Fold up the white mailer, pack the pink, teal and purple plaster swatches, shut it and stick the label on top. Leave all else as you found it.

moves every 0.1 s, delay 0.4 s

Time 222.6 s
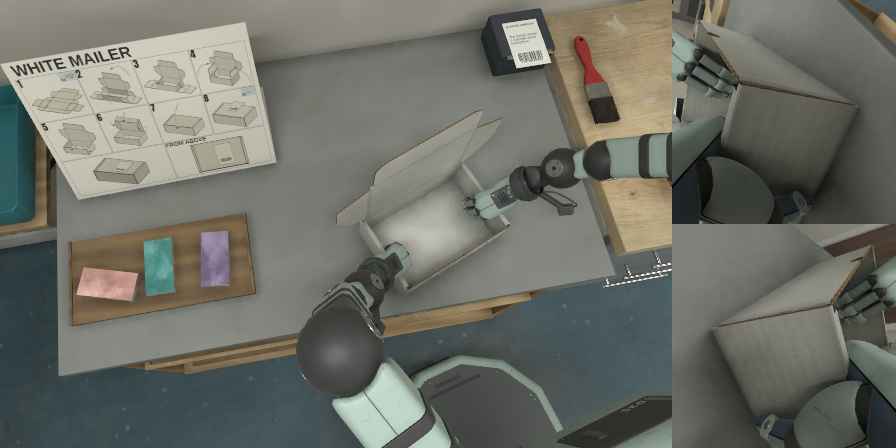C572 R570747339484593532418505443004t513531603i517548604m504548603r490548602e632644320 L521747309478593529415496448004t512471604i517454604m503454604r490454601e500638257

R501499497500502501500 L500499501500503500500
R502499495500505500500 L499499504500505500500
R503499492500508500500 L497500507500508500500
R504499489500511501500 L496500508500511500500
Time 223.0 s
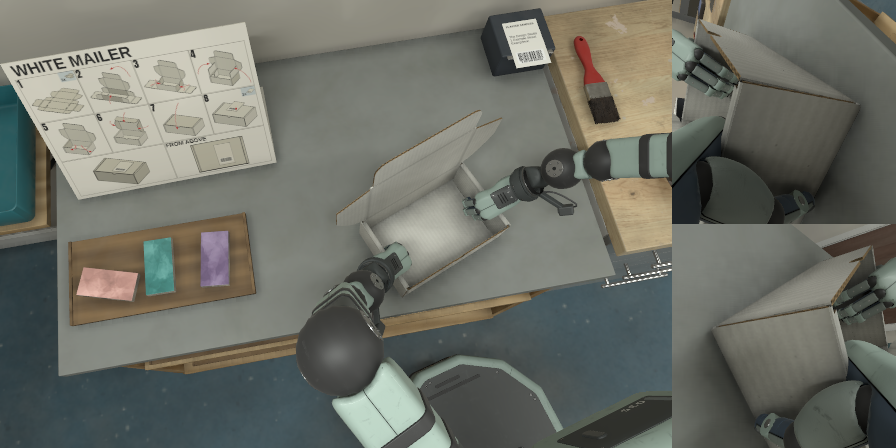C572 R570747339483593532418504443004t513531603i516547604m503547604r489547603e632644320 L521747309478593529415496448003t513470604i521454604m504454604r490454601e500638257

R504499488500512501500 L496500509500512500500
R503499488501512500500 L497499510500512500500
R503499488501512500500 L497499510500511500500t501477489i496511494m500506497r500502499
R502499488500511501500 L498500510500511500500t501474487i496513494
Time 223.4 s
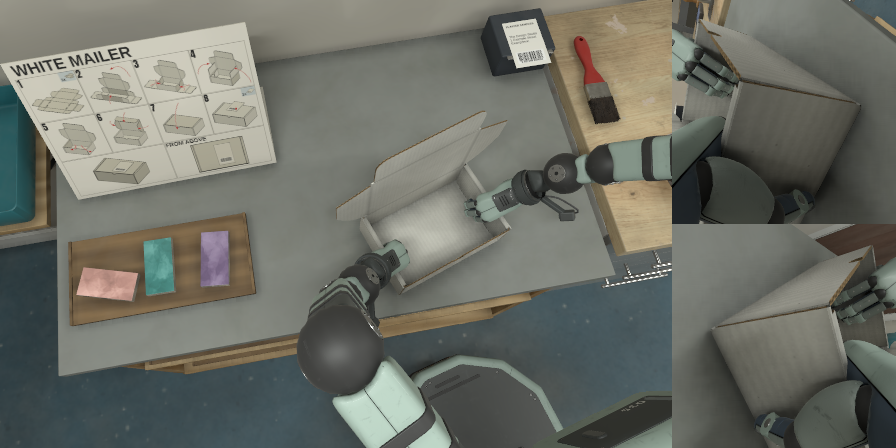C572 R571747338486594532414505449004t513531604i517547605m503547604r490546602e633643320 L520747311480593530411496454003t513470604i521454604m504454604r491454601e501638258

R502499491500509500500 L499500508500509500500
R501499493500506500500 L500499505500506500500t502474487
L501499502501503500500
hold
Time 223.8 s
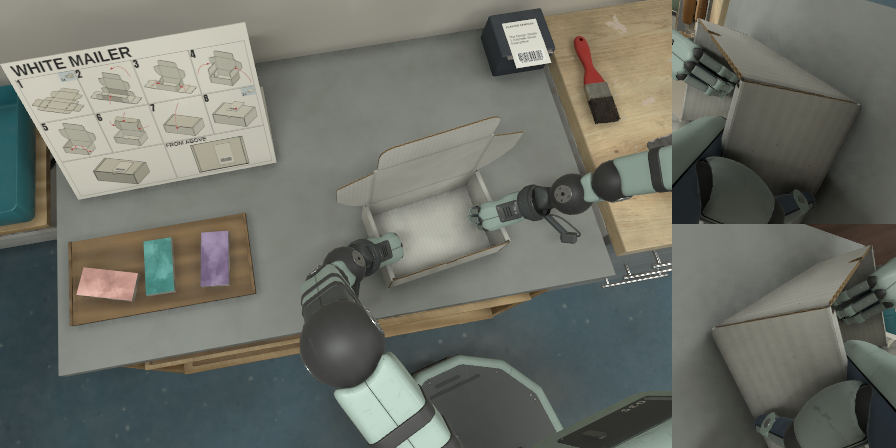C572 R573747333492593535406505466004t513531604i517547605m503547604r490546602e634641319 L518747315486593533404496471004t513471604i520454604m504454604r490454601e501642259

hold
Rt502524489i499487494m501496498r500498499 Lt501477490i496512494m500505498
Rt501519492i500490496m501497499 L501499500t500481492i496510495m500504498r500501500
Rt500513495i500494497m500498499r500499500 Lt500487496i497507497m500503499
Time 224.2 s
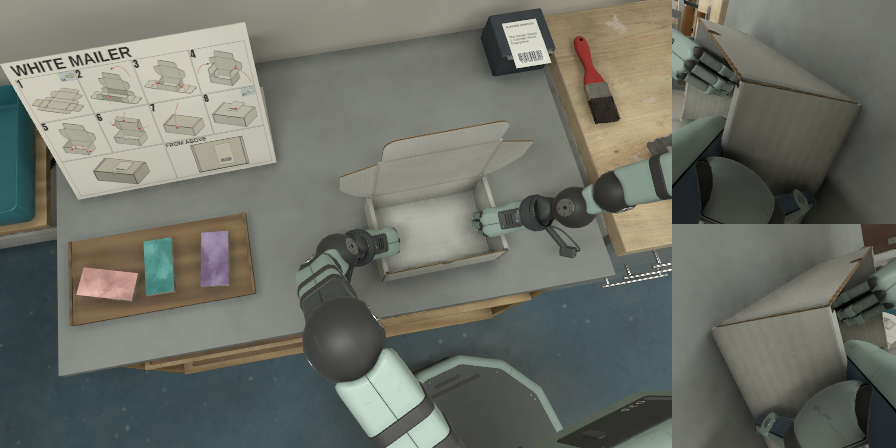C572 R573747330495593535403505475004t513531604i517547605m503547604r490546602e634640319 L517747318489593534402496480004t514471604i521454604m504454604r490454601e502644261

R499498499t500505499i501498500m500499500 L501499499t500495498i500502499m500501499
Rt501500500i499500500m499500500r500501500 L501498499t501500500i502500500m500500499r500500499
Rt500500499i500501500m500501500 L501498499500500500500i501499500m500499500r500499500
Rt500500499 Lt500500499i501499500m500499500r500498500
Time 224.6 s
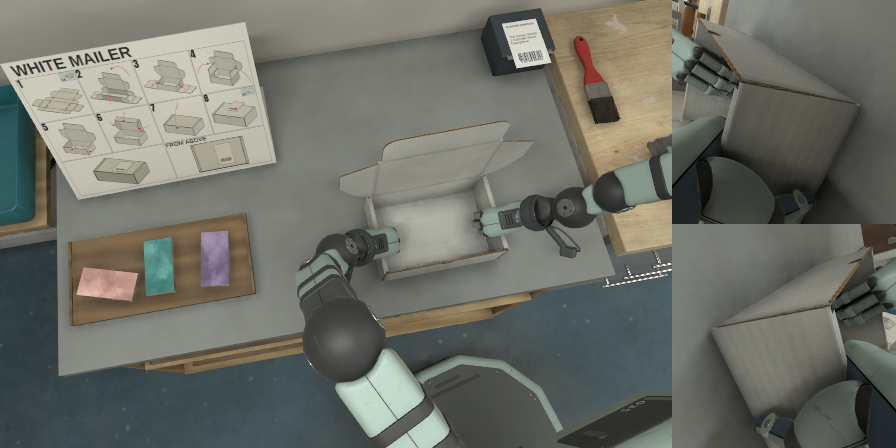C572 R573747330495593535403504475004t513530604i517547605m504547604r490546602e634640319 L517747318489593535402496481004t513471604i519454604m504454604r490454601e502644261

Ri500501500m500502500r500502500 L501499499t500500499i501499500m500498500
R501499499t500499500i500503500m500503500r500503500 Lt500501499i502497500m500497500r500497500
Rr500503500
Lt500501500i501497500m500497500r500497500
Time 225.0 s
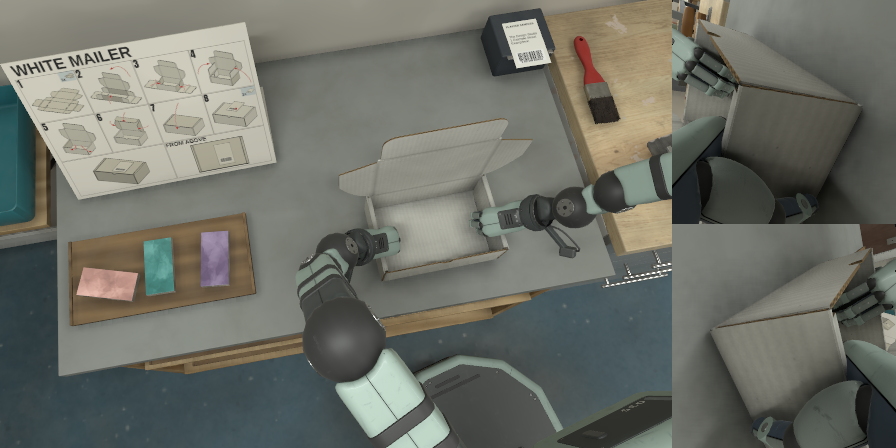C572 R573747330495593535403504474008t513527604i517548605m503548604r490547602e634640319 L517747318489593535402496481008t514473604i520453604m504453604r490454601e502644261

Rt500497500i500504500m500504500r500506500 Lt499503501i499496501m500495501r500494501
R500499500500501500500i500504500m500504500r500506500 L500499499i498496501m500495501
Rm500504501 Lt499501501i497496501r499495501
R501499499t500498501i500503501m500503501r500503500 Lt499501500i497496500m500497500r499497500
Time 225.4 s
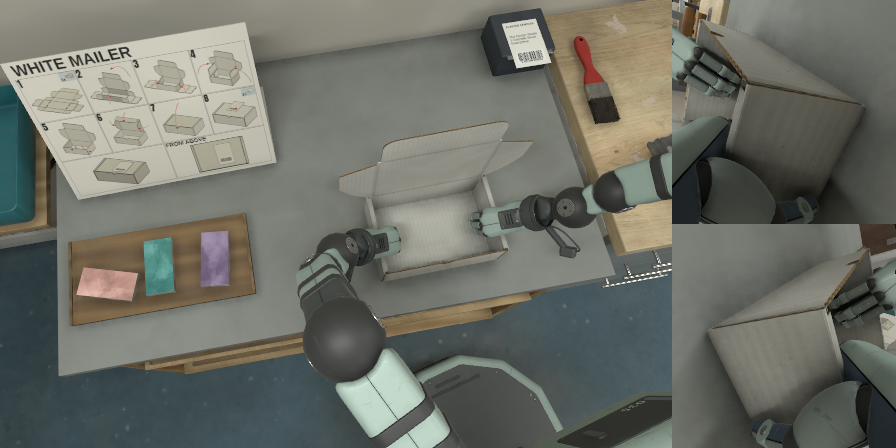C572 R573747330495593535403504474012t513526604i517551605m503551604r490550602e634640319 L518747318489593535402496481012t514475603i522450604m504450604r490451601e502644261

R501499499t500496501i500504501m500504501r500504500 L500498499t499502500i498496500m500496500r499496500
R501498499r500503500 Lr500497500
Ri500502500 Lt500502500i499498500
hold
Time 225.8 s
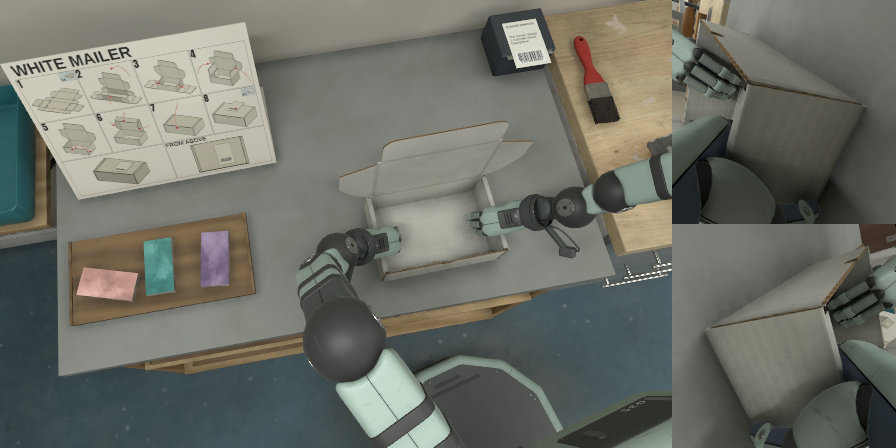C572 R573747330495593535403504475018t513524604i517555605m503555605r490556602e634640319 L517747318489593535402496481019t513477605i520446605m504445605r490445602e502644261

hold
R500498500500500501500 L501498499500500499500t500502500i500498500m500498500r500498500
R502491501498500507500t500496500i500504500m500504500r500503500 L500490498500500494500t500503500i500496500m500497500r500496500
R504481502496500511500t500500499i500501500m500501500r500501500 L499480498500501489500t500502500i500498500m500498500r500498500
R504468502493500508500t500497500i500503500m500503500r500503500 L500468499497501490500t500505500i500496500m500496500r500496500e487494486
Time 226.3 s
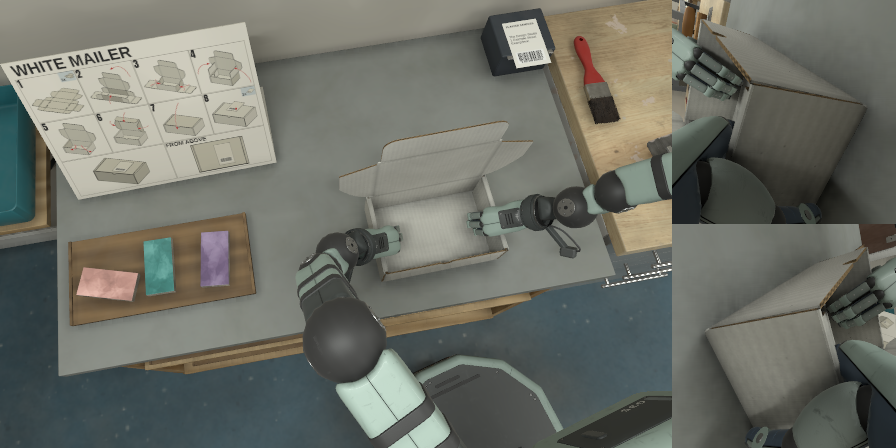C572 R573746330495593535403504475025t513520605i517558606m503558605r490559602e634639319 L517746318489593535402496481025t513480604i518442605m504442605r490442602e502643261

R504458501490500502500t499500500i500500499m501500500r500501500 L499459499492500494500t500502500i500499500m500498500r500499500
R511455500490500500500t500496500i500504500m500504500r500504500 L492457495491496496500t500505500i500495500m500495500r500495500
R522459499493501501500t500499500i500501500m500501500r500501500 L484461489492492497500t500502500i500498500m500499500r500498500
R535471497496503503500t500496500i500504500m500504500r500503500 L475476481495488498500t500505500i500495500m500496500r500495500
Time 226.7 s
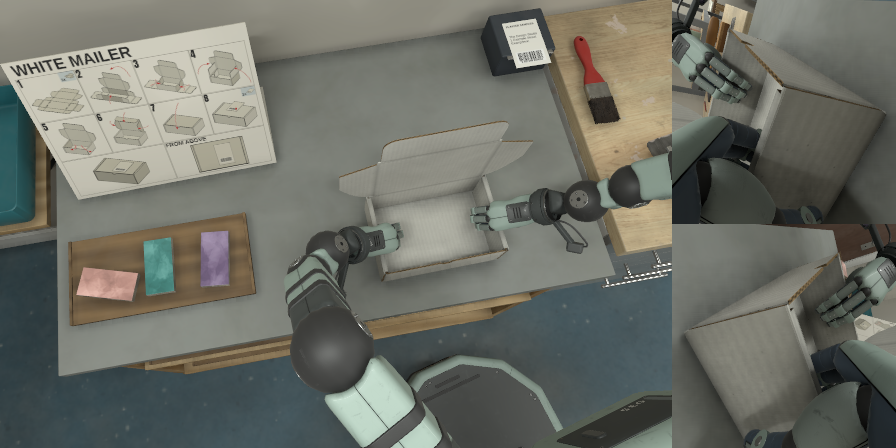C572 R574741331485594531403493475029t513519605i517560606m503560605r490561602e640639319 L517741318499594534402506481030t512482604i518439605m504439605r490439602e498643258

R545483497499504503500t500499500i500501500m500501500r500501500e548493485 L468491476497484499500t500502500i500499500m500499500r500499500
R548488497500504503500t500496500i500504500m500504500r500504500 L465498474498482500500t500504500i500496500m500495500r500496500
R549488497500504503500t500499500i500501500m500501500r500501500 L464499474499481500500t500501500i500499500m500499500r500499500
R549488496501504503500t500496500i500504500m500504500r500504500 L464499474498481500500t500504500i500496500m500496500r500496500
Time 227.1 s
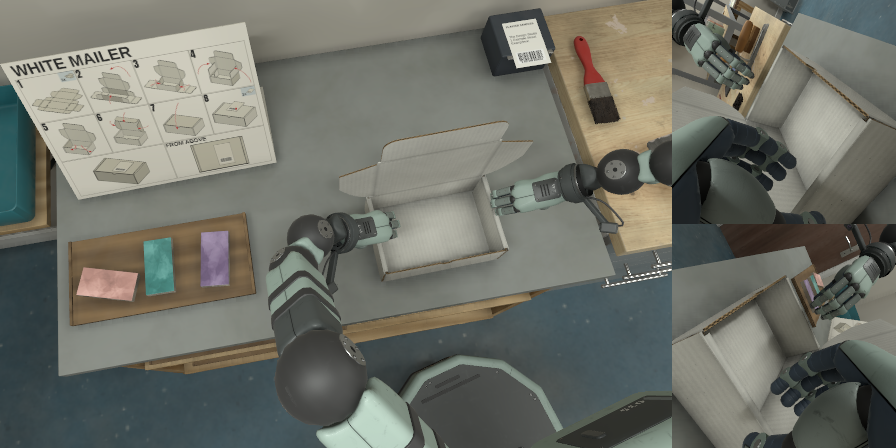C572 R580722331484597519403488478034t513516605i517563605m503563605r490563602e651626313 L512723315503597523404510472038t512486604i518435605m504435605r489435602e496633250

R548488496501504503500t500499500i500501500m500501500r500501500 L464499474498482500500t500501500i500499500m500499500r500499500
R547488496500504503500t500496500i500504500m500504500r500504500 L464498474499482501500t500505500i500496500m500496500r500496500
R547488496500504503500t500499500i500501500m500501500r500501500e518488471 L463499474498482501500t501501500i500499500m500499500r500499500
R548488496500504503500t500495500i500504500m500504500r500504500e501479477 L464499474498482500500t501504500i500496500m500496500r500496500
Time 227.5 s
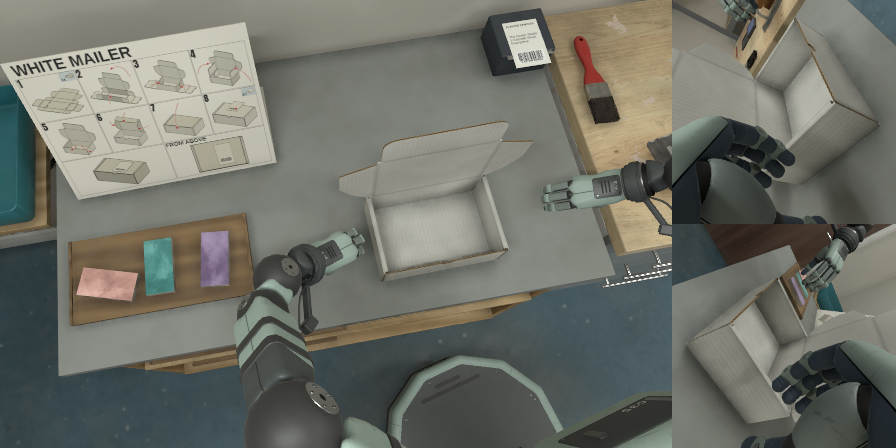C572 R602717330480596520403483484039t512514605i518566605m503566606r490566602e674624304 L497723303498598520416509446044t512489604i518432605m504432605r489432602e490628238

R549488497500504503500t500498500i500501500m500501500r500501500e493479483 L463500474498482500500t500506500i500493500m500493500r500493500
R549488497500504503500t500495500i500504500m500504500r500504500e492483488 L463501474498482500500t500510500i500490500m500490500r500490500
R545489496500504503500t500493500i500506500m500506500r500506500e493488493 L464502475498481500500
R528493497t500491500i500509500m500509500r500509500e496495498 L465504475498481501500e494504478
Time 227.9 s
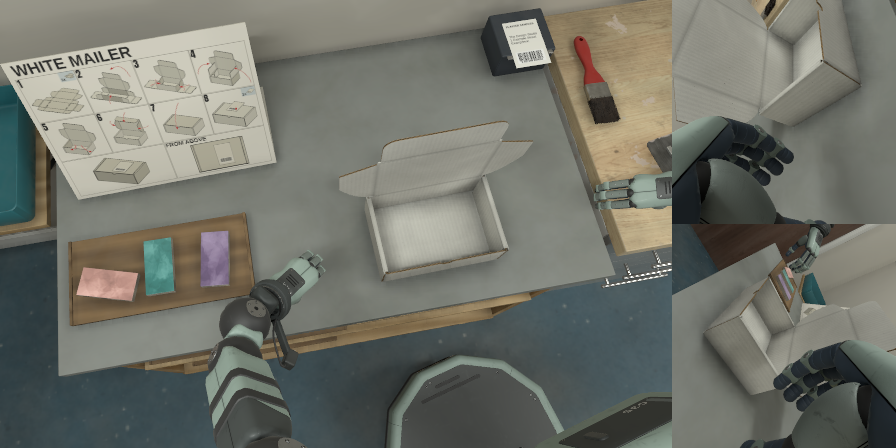C572 R623711328475594522403477490045t512511605i518569605m503569606r490569602e689621290 L480722291493598516434507425050t512492604i518429605m504429605r489429602e486625226

R510498499 L464505475499482501500e494506480
L463507474499482500500e495506484
L463508474498482500500t500501500i500499500m500499500r500499500e495507487
R500500499 L464508474498482500500e495508488
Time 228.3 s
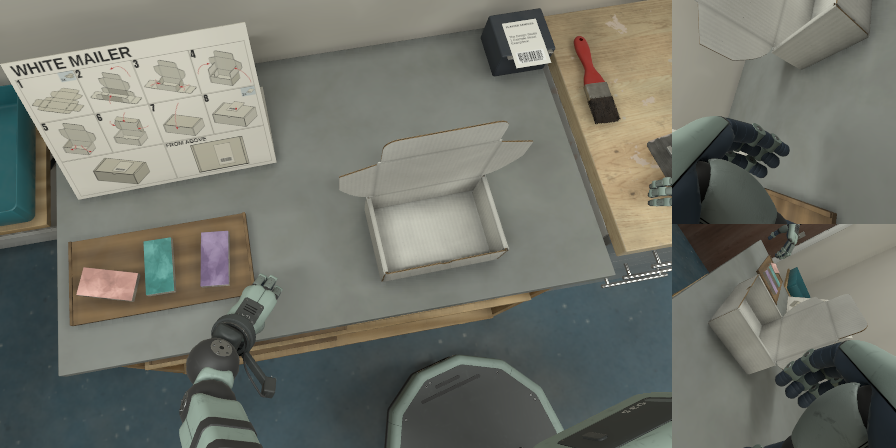C572 R642706328472593523404472495057t512505605i518574605m503574606r490574603e686613284 L464723280489599511458505409069t513501605i518420605m504420605r489419602e483625215

L464508475498482501500e495509489
L464508475498482501500
L467507476499483501500
L480504485499489500500
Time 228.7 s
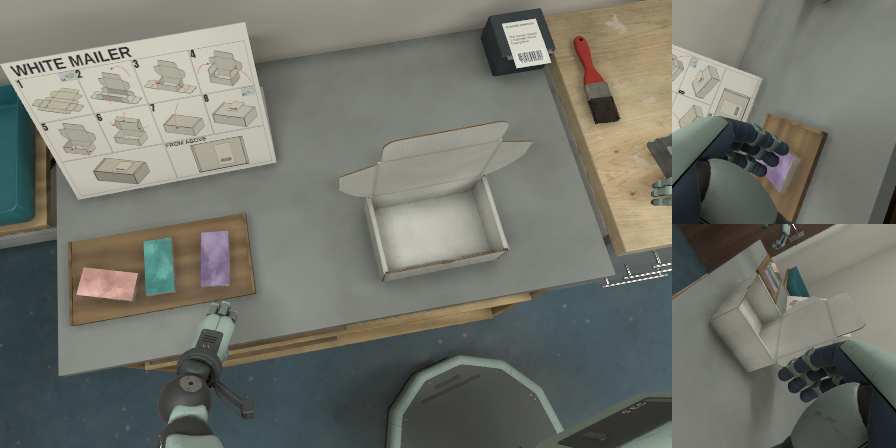C572 R643706328472593523404472495067t512499605i518579605m503579606r490580602e686613284 L448726268487599505485503401071t513503604i518419605m504419605r489418602e481628207

L494501495
hold
hold
hold
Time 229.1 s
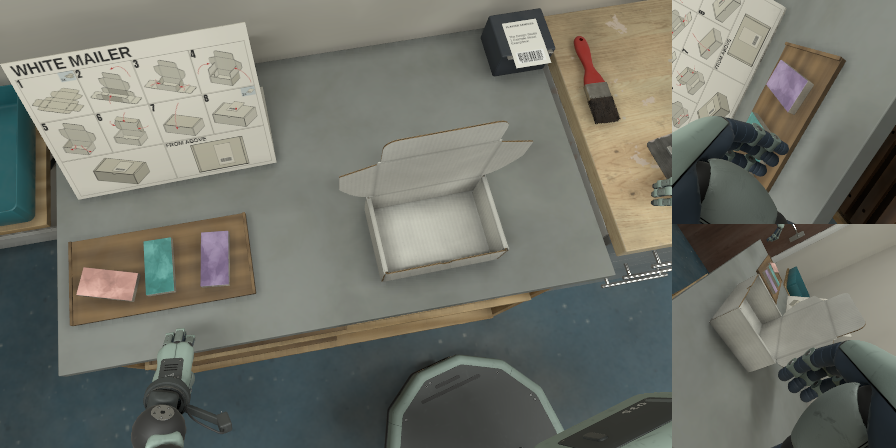C572 R643706328472593523404472495067t512499605i518579605m503579606r490580602e686613284 L433730257486599499511501401072t513503604i518418605m504419605r489418602e479632202

hold
R501500500 L502499499
R502501500 L502498499
hold
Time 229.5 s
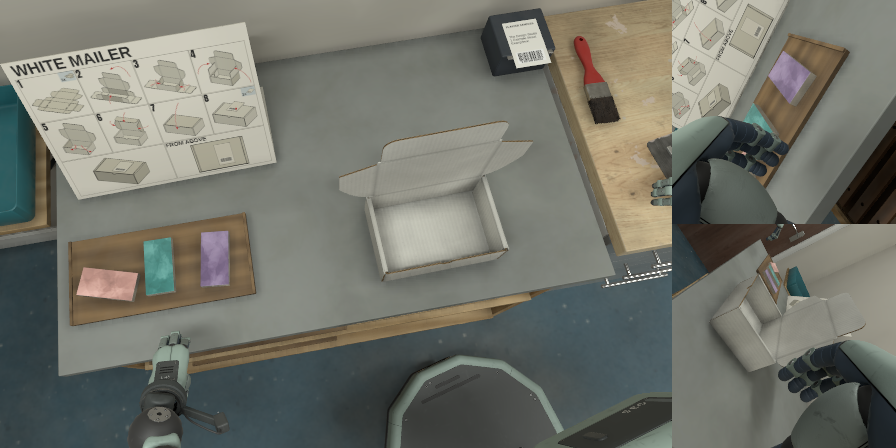C572 R643706328472593523404472495067t512499605i518579605m503579606r490580602e686613284 L432730257487599499512500401072t513503604i518418605m504419605r489418602e479633202

hold
hold
hold
B501503498
B505511494
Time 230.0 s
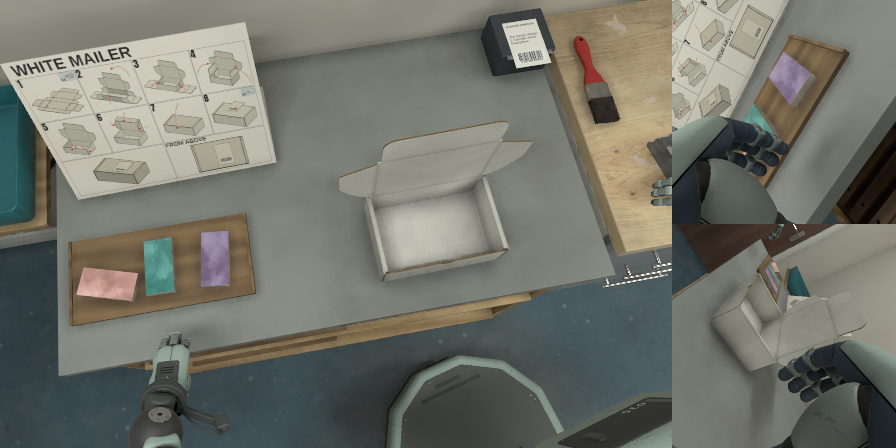C572 R643707328472593523404472495067t512499605i518579605m503579606r490580602e686613284 L433730257486599499512500401072t513503604i518418605m504419605r489418602e479632202

B510523487
B515535480
B519545474
R495498499 B522552471
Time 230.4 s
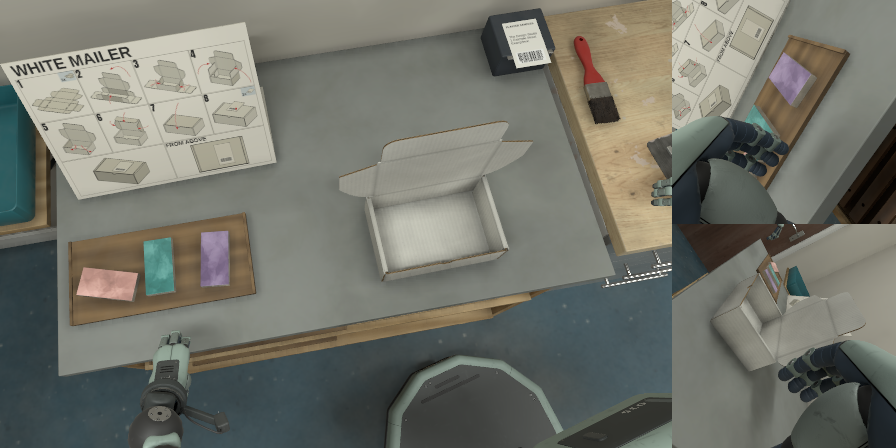C572 R643707328472593523404472496067t512499605i518579605m503579606r490580602e686613284 L432730258486599499512500401072t513503604i518418605m504419605r489418602e478632202

B524555469
B524556468
B523553469
B521548472
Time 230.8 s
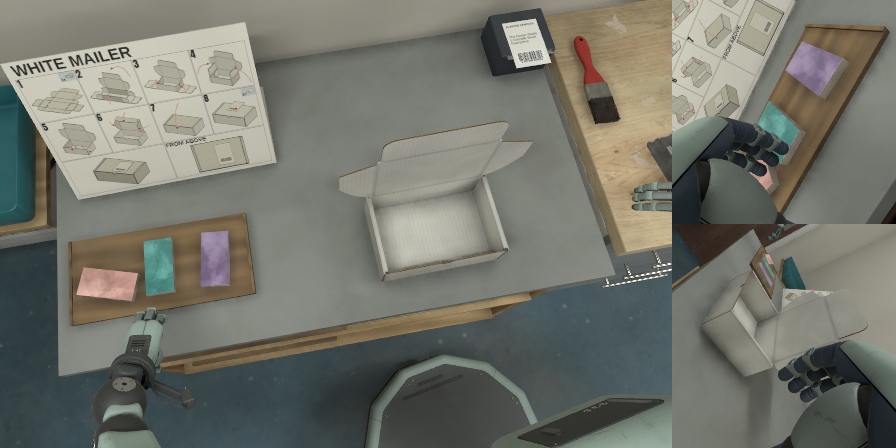C572 R632707324474593525404472502067t512499605i518579605m503579606r490580602e674613279 L417730269486599500505500400072t513503604i518418605m504419605r489418602e462633210

L503498499 B518540477
B513531483
B508520489
hold
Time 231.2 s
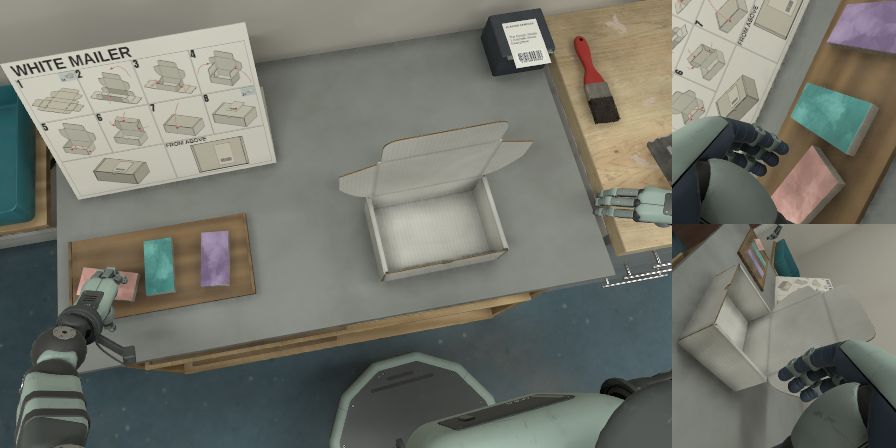C572 R616707321477593527405473511067t512499605i518579605m503579606r490580602e654613271 L397730286487599501495500400072t513503604i518418605m504418605r489418602e436632223

hold
hold
hold
hold
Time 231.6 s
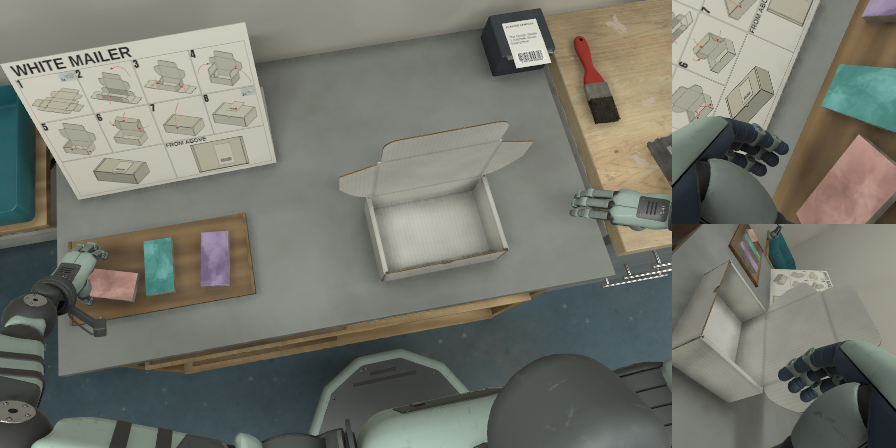C572 R608707320478593528405473516067t512499605i518579605m503579606r490580602e642613268 L387731296487599501491500400072t513503604i518418605m504418605r489418602e422632232

hold
hold
hold
hold
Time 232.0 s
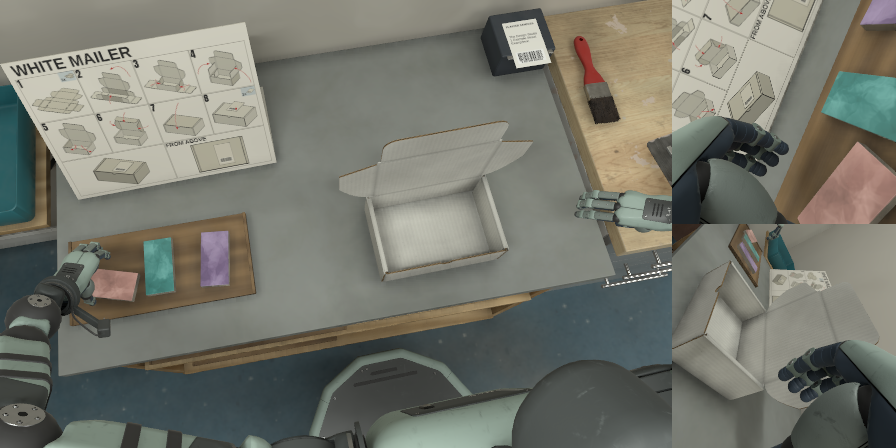C572 R610707320477593528405472516067t512499605i518579605m503579606r490580602e642613268 L389729295486599502491500400072t513503604i518418605m504418605r489418602e422632232

hold
L500515499t500498500i500502500m500501500r500501500
L498531498
L497531498
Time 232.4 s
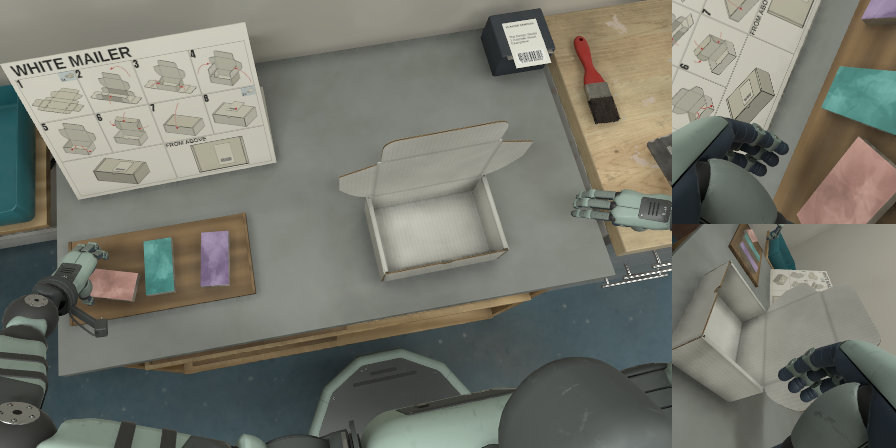C572 R609707320478593528405472516067t512499605i518579605m503579606r490580602e642613268 L388730295487599502491500400072t513503604i518418605m504418605r489418602e421632232

L499523499t500499500i500501500r500501500
L501518499m500501500
L501516499500500501500
L501509499
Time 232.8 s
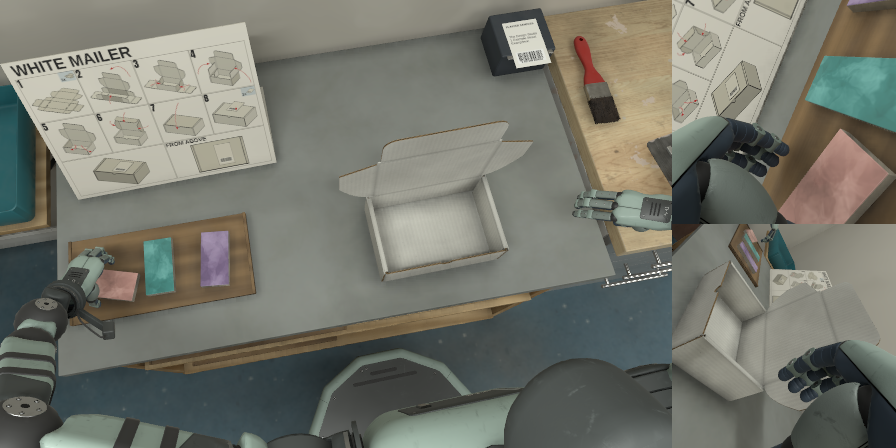C572 R609707320478593528405472516067t512499605i518579605m503579606r490580602e642613268 L388739295487599501491500400069t513501604i518420605m504419605r489419602e420638233

L501502499
hold
hold
L500499499
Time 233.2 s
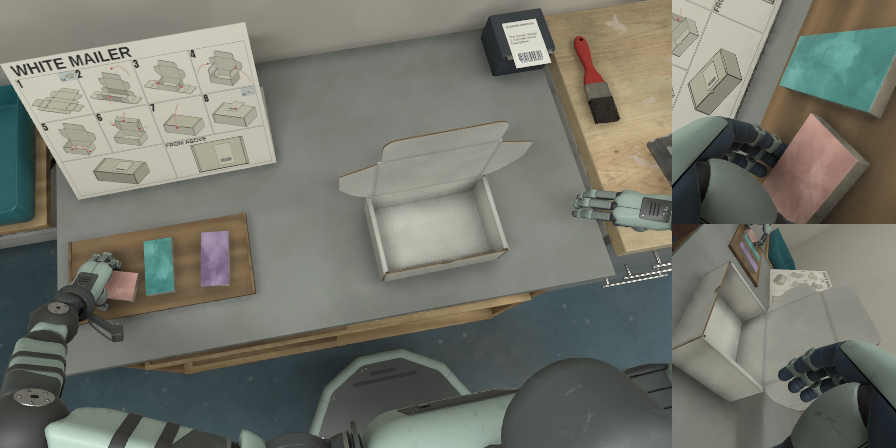C572 R609707320478593528405472516067t512499605i518579605m503579606r490580602e642613268 L387747295486599501491500400068t513501604i518421605m504420605r489419602e418645235

L500498499t500498500i500503500m500502500r500502500
Lt500495500i500506500m500505500r500505500
Lt500495500i500506500m500505500r500505500
Lt500495500i500506500m500505500r500505500
L501499499t500495500i500501500m500505500r500505500
Lt500495500m500505500r500505500
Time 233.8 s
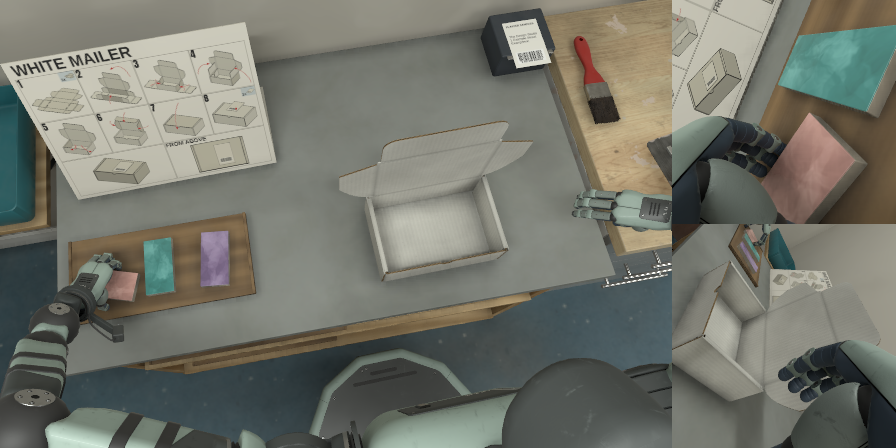C572 R609707320478593528405472516067t512499605i518579605m503579606r490580602e642613268 L387747295486599501491500400067t513500604i518421605m504420605r489420602e418645235

Lt500495500m500505500r500505500
Lt500497500i500503500m500501500r500506500
Lt500487499i500509500m500503500r500502500
Lt501477497i500514499m500505499r500502500
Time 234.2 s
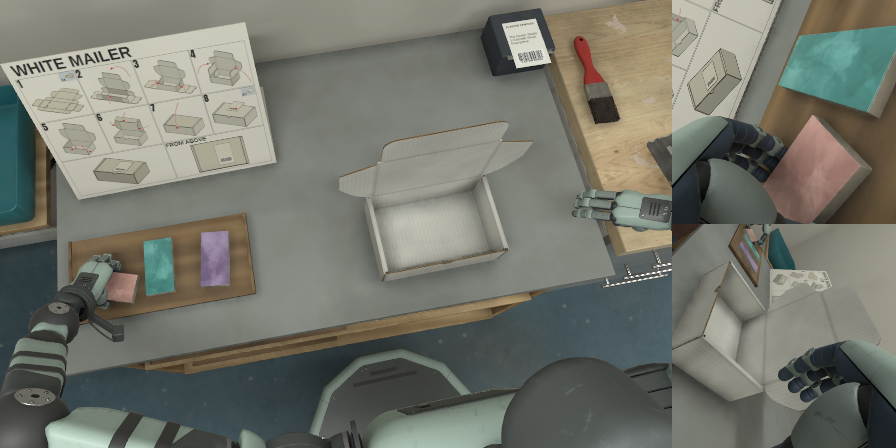C572 R609707320478593528405472516067t512499605i518579605m503579606r490580602e642613268 L387747295486599501491500400055t513495604i518427605m504427605r489426602e418645235

Lt501474496i500514499m500507499r500503500
Lt500474496i500515499m500509499
hold
hold
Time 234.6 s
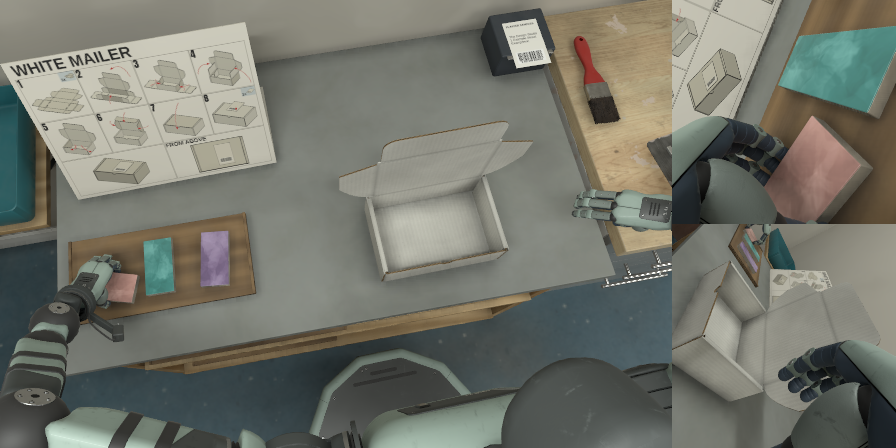C572 R609707320478593528405472516067t512499605i518579605m503579606r490580602e642613268 L387747295486599501491500400051t513493604i518429605m504429605r489429602e418645235

L501488499t500474495
L501474499
L502459500
L506452499500502500500
L521458501500507500500e513467493
L537470503500512500500e514472497
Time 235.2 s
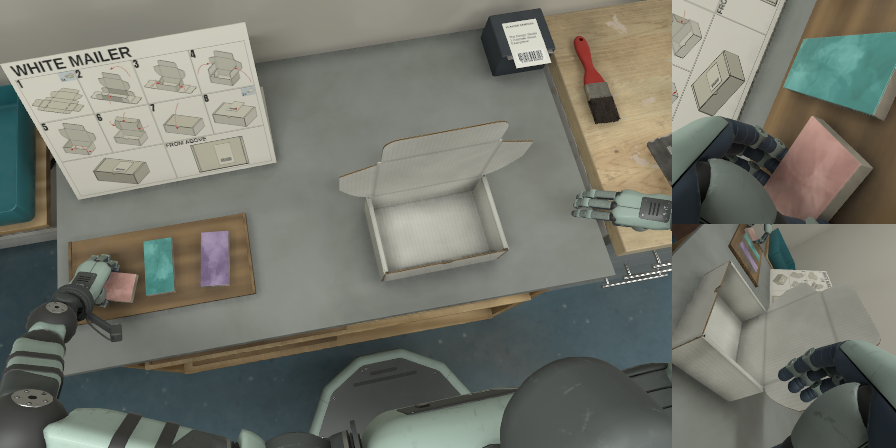C572 R609707320478593528405472516067t512499605i518579605m503579606r490580602e642613268 L387743295486599501491500400049t513492605i518430605m503429605r489429602e418643235

L547484504500515500500e513479503
L552494505500517500500e511485507
L553499505499518500500e509489510
L554499505500518500500
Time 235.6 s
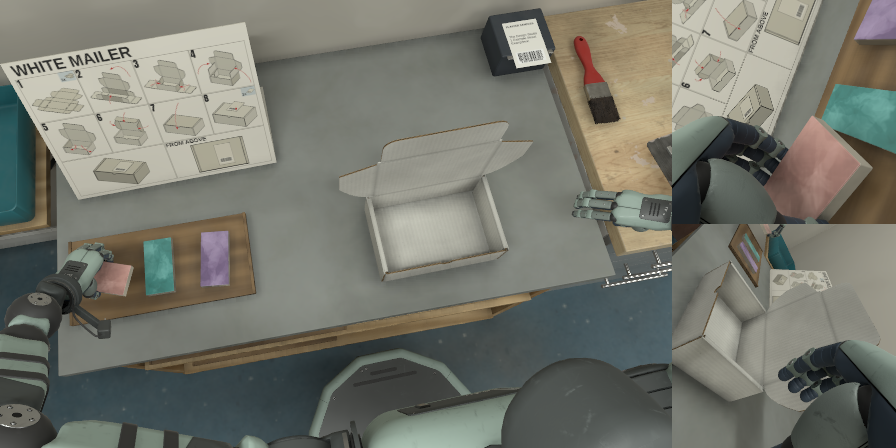C572 R609707320478593528405472516067t512499605i518579605m503579606r490580602e642613268 L394726296486599503484500401049t513491605i518429605m503429605r489429602e423629232

L554498504500517499500
L553498504500517499500
L553499505500518500500
L553499505500518500500
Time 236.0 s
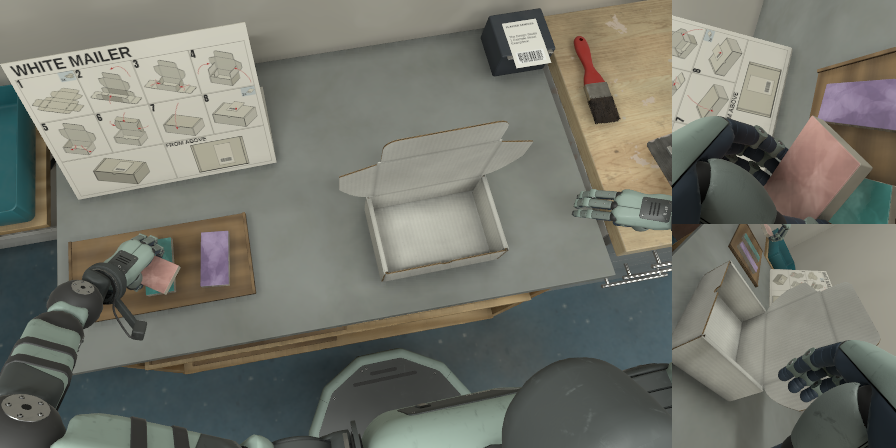C572 R609707320478593528405472516067t512499605i518579605m503579606r490580602e642613268 L417723299487599505458499409049t513491605i518429605m503429605r489429602e428621234

L553499504500517499500
L553498504500517499500
L553498505500518500500
L552498505500518500500
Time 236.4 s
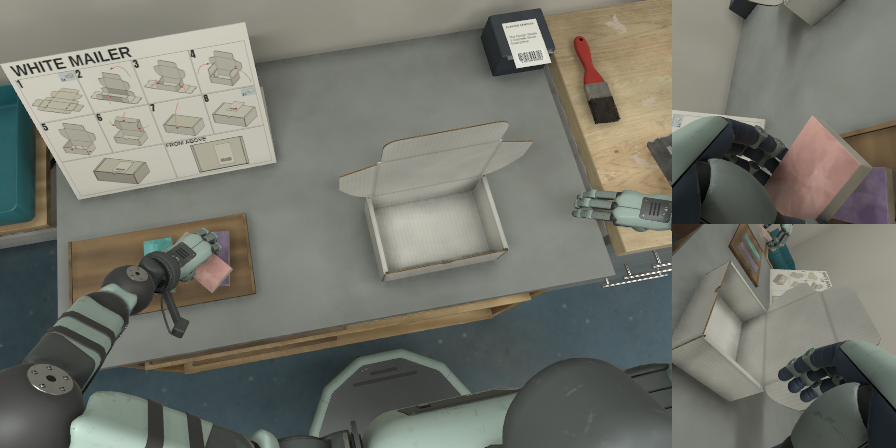C572 R609707320478593528405472516067t512499605i518579605m503579606r490580602e642613268 L440723302489599509436499423049t513491605i518429605m503429605r489429602e433617241

L552499504500517499500
L552499504500517499500e519501524
L553499505500517500500e522502524
L552498506501516500500e527502525
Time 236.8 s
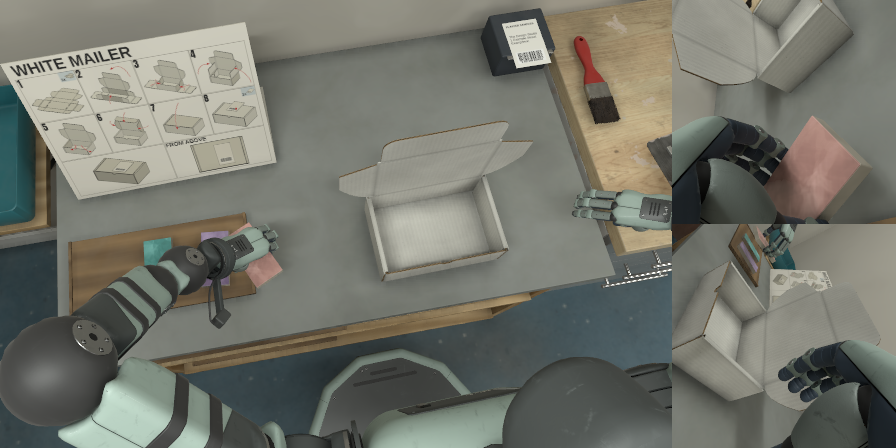C572 R609707320478593528405472516067t512499605i518579605m503579606r490580602e642613268 L464723305492599511417499444049t513491605i518429605m503429605r489429602e440615251

L551498507501513499500
L552499509500509499500
L551499511500505500500
L550499513
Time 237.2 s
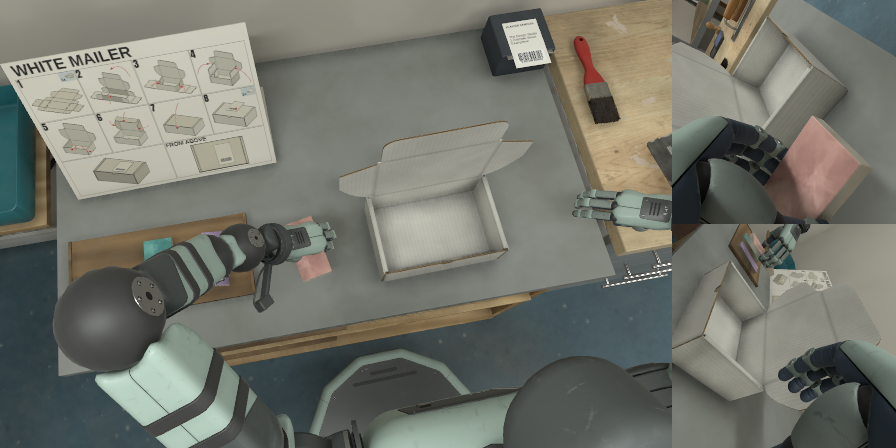C572 R609707320478593528405472516067t512499605i518579605m503579606r490580602e642613268 L488722308495599513406499467049t513491605i518429605m503429605r489429602e449615262

L550499513t500474495i499515498r501504499
L550499514
L549500514
L548502513
